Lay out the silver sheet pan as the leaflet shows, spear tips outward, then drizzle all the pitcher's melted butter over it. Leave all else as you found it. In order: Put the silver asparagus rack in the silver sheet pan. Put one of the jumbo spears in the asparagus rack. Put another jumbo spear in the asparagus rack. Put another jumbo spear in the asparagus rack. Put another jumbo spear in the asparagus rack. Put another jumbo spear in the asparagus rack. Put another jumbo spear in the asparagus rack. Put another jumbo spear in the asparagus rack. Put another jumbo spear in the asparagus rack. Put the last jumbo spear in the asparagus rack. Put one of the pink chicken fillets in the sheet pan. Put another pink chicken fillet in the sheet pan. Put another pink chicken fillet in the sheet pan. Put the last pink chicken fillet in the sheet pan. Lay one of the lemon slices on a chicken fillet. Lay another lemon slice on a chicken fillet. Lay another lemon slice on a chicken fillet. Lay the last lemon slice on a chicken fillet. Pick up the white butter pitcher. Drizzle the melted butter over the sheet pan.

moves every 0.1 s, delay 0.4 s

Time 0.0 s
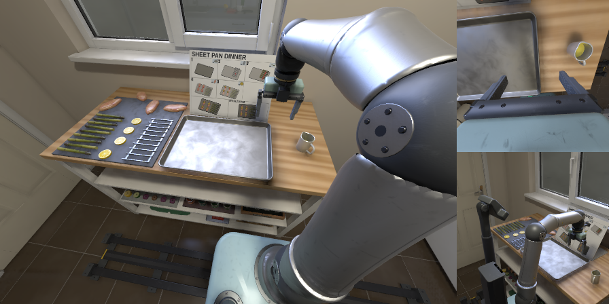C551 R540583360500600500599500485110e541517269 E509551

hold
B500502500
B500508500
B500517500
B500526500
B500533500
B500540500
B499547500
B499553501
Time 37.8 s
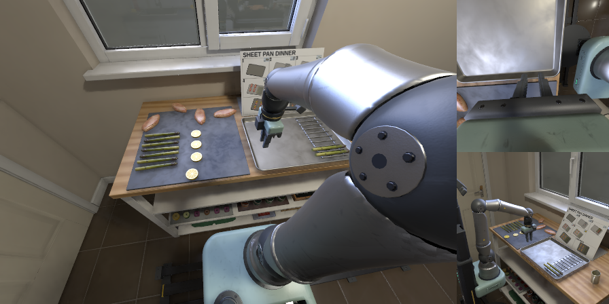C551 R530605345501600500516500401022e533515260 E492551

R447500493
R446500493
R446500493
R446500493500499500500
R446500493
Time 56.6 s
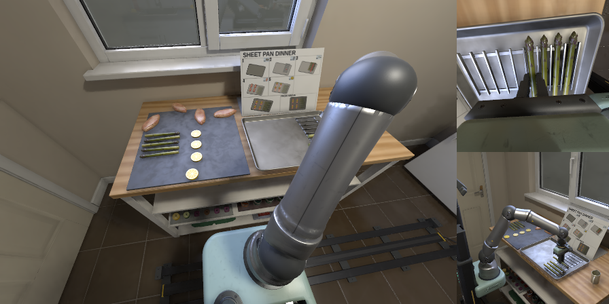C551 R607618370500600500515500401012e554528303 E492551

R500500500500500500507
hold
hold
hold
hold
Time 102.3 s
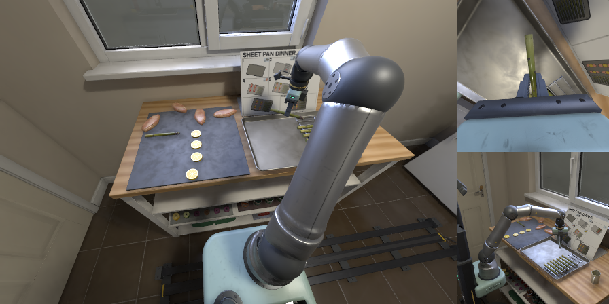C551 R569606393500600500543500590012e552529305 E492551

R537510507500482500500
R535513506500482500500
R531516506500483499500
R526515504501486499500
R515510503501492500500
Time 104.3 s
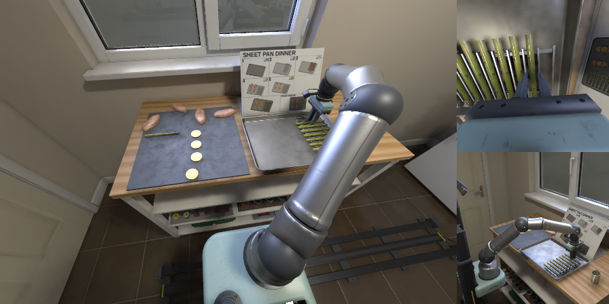C551 R603622399500600500484500599019e573544315 E492551

R495466499
R480462497
R466469496500501500503e485483488
R455479494
R451489493
R447496494
R447499493
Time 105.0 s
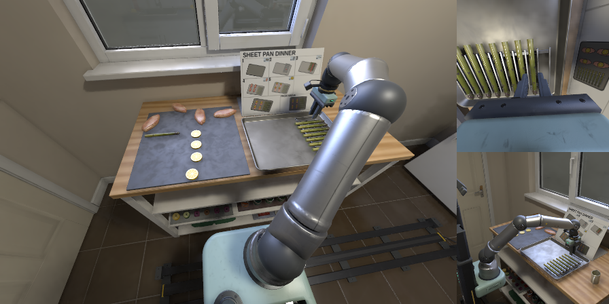C551 R599611399500600501484499599019e569541313 E492551

R447500493
R447500493
R447500494
R447500493
R448500493
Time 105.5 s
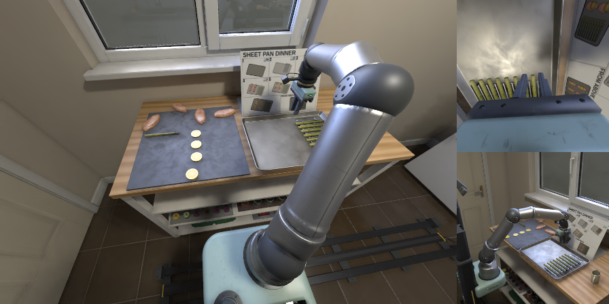C551 R572605395500600501485499599022e558531306 E492551

R448500493
R447500494
R447500494
R447500494
R447500493
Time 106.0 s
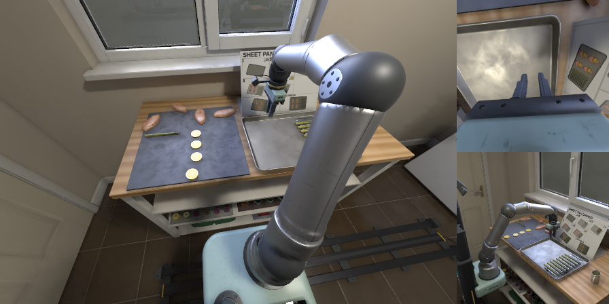C551 R543605391500600501485499599022e547526302 E492551

R447500493
R448500493
R448500494
R448500494500501500500
R447500493
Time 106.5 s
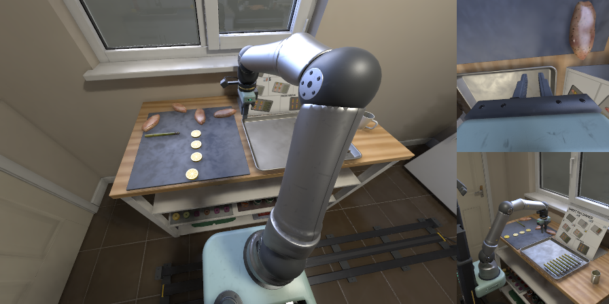C551 R513605387500600501485500599022e538525302 E492551

R447500493
R447500494
R448500494
R447500493
R447500493
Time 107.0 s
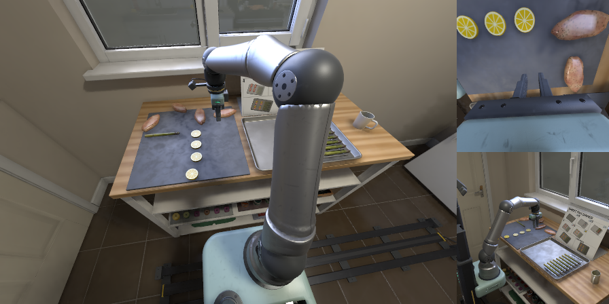C551 R484604384501600500486500599022e529527307 E492551

R447501493
R448502494
R448503494
R449506493
R457510494
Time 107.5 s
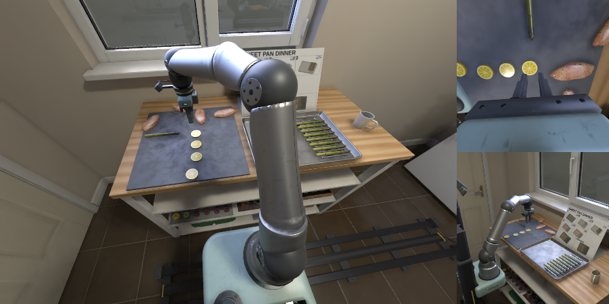C551 R455604380501600500486500599022e515533313 E492551

R467511496
R482507498
hold
hold
hold
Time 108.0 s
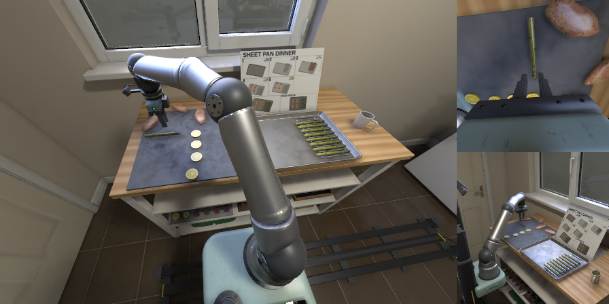C551 R428607376501600500486500599022e498544319 E492551

hold
R496513502500501500500
R493527503
R495530502
R499523500e502506507
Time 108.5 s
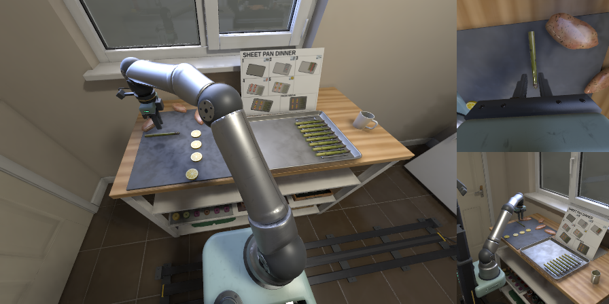C551 R423609376500600500486500599022e494547320 E492551

R500516500e503504506
R500512500e501502503
hold
hold
R500500500
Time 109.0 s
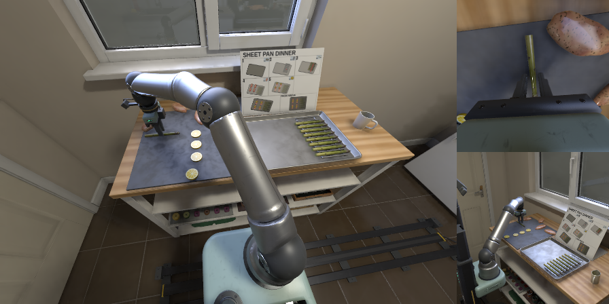C551 R421621376500600500487500599022e493550323 E492551

R500500500500500500495
hold
R500500500500500500495
hold
R500500500500500500496
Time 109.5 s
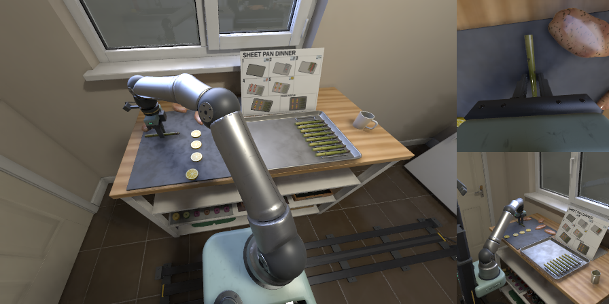C551 R421623376500600500487500599022e493551323 E492551

hold
R500500500500500500496
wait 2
R501482500
R506465501
R520462503
R536470506
R547480507
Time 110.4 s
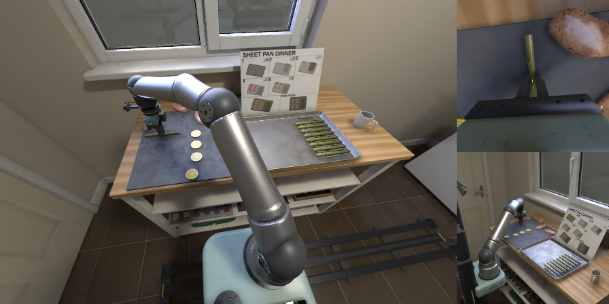C551 R421623376500600500487500599012e493551323 E492551

R551490508
R553497509
R554499508
R553499509
R553499509499499500500
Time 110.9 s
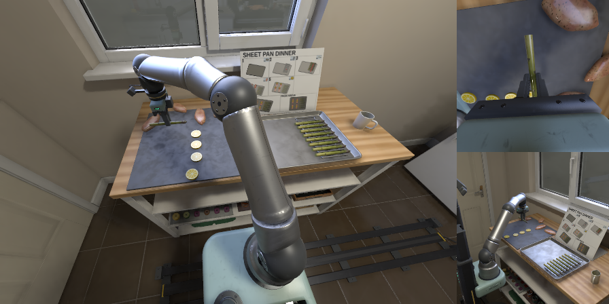C551 R435607379500600501487499599012e504542319 E492551

R553500509
R553500508500500500500
R553500508
R554499509
R553500509
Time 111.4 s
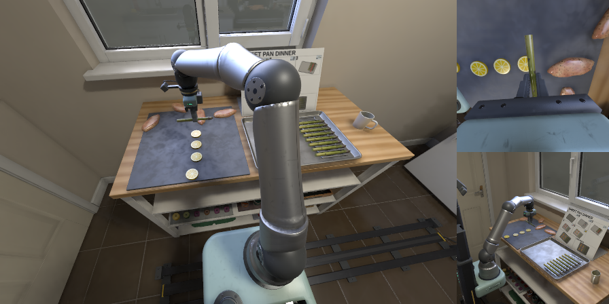C551 R465606384500600500486500599012e521533314 E492551

R553500508
R553500509
R553500509
R553500509
R553500508
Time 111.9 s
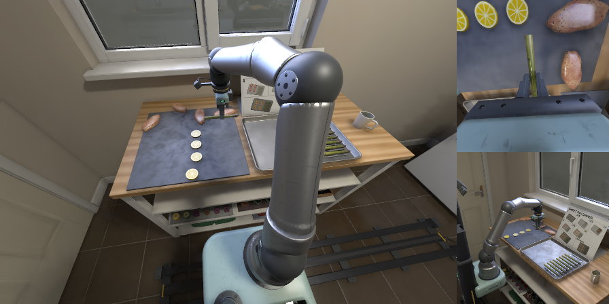C551 R494606388500600500486500599012e532528308 E492551

R553500508
R553500509500499500500
R553500509e521506504
R553500508e522508505
R554500509
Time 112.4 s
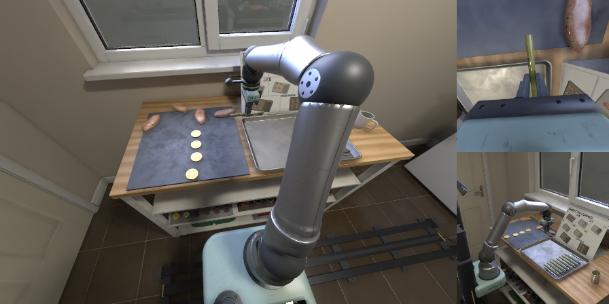C551 R524606393500600500486500599012e542528306 E492551

R553500509
R553500509
R553501508
R553503508
R553506509
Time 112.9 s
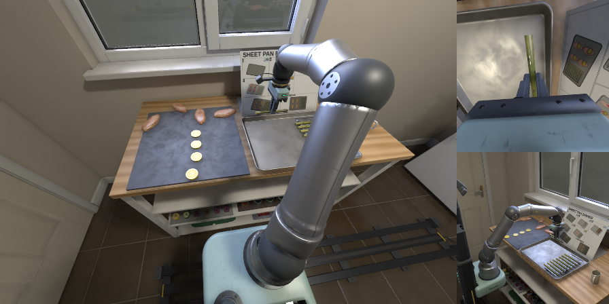C551 R553606398499600500485500599012e553531309 E492551

R552511509
R549515508
R541518506
R530517505
R517510503
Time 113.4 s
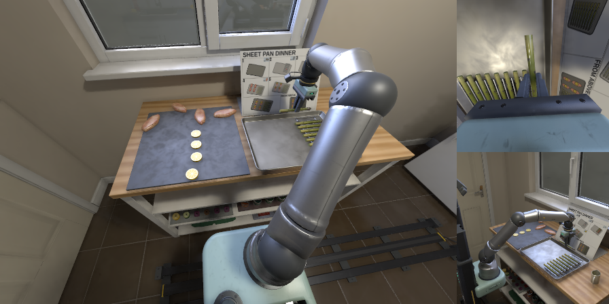C551 R583607403500600500485500599012e564539315 E492551

R505504501500499499500
R500500500
hold
R500501500
R499509501
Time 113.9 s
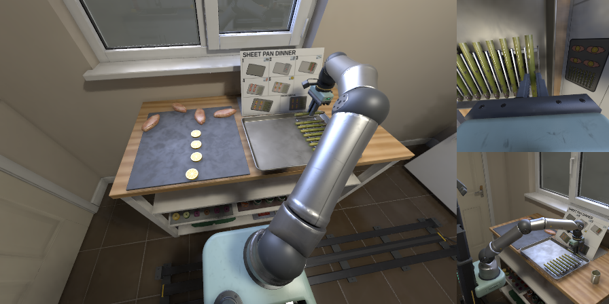C551 R602615406500600500485500599012e573549320 E492551

R499516502
R500515501
R500510500
R500505500
R500502500500500500510
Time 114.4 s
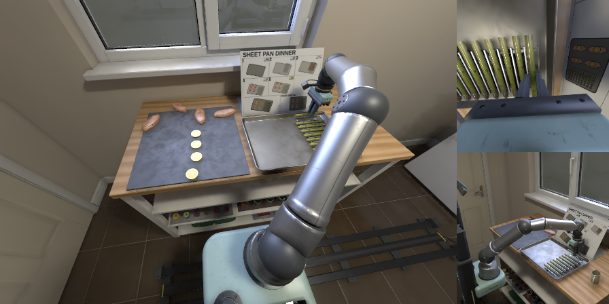C551 R602617406500600500485500599012e573549321 E492551

R500500500500500500507
hold
hold
hold
hold
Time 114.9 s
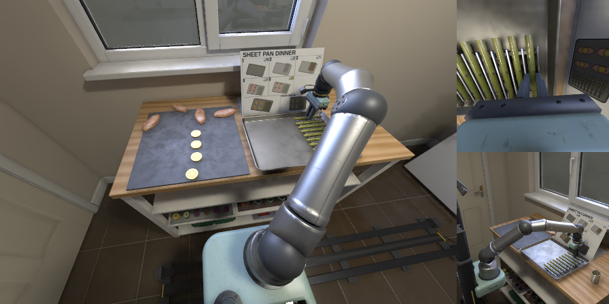C551 R602622406500600500485500599012e574550321 E492551

R500486500
R500472500
R499464500
R500465500
R500477500
hold
R500501500
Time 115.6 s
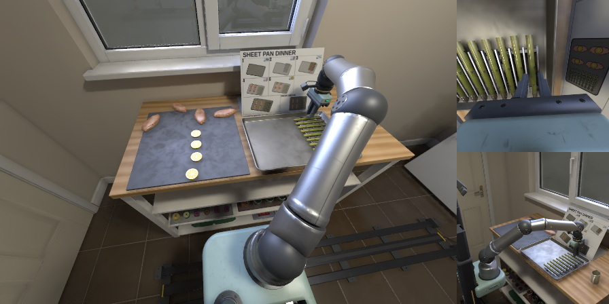C551 R602616406500600500485500599019e573550321 E492551

hold
hold
hold
B500503500
B500512500
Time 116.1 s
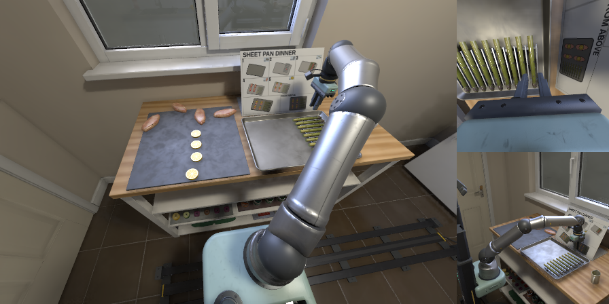C551 R602606406500600500485500599019e572549321 E492551

B500526500
B500539500
B500549500
B500556500
B500561500
B500561500
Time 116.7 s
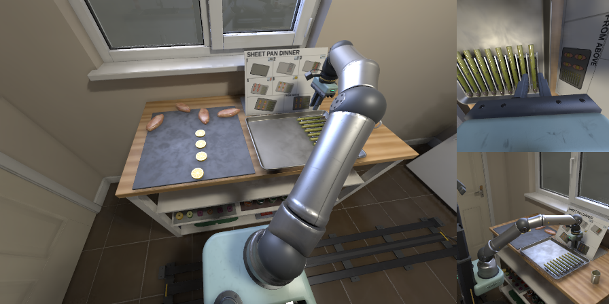C551 R602606406500600500485500599019e574549321 E492551

B500557500
B500551500
B500542500
B500531500
B500517500
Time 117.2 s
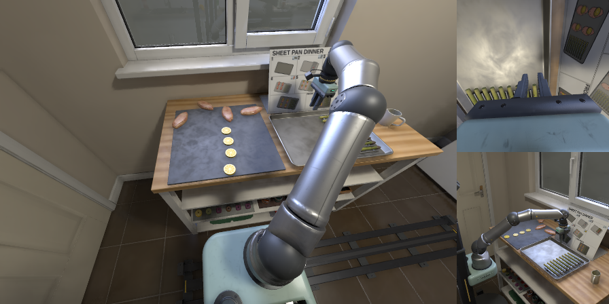C551 R602606406500600500485500599019e575549321 E492551

hold
hold
hold
hold
hold
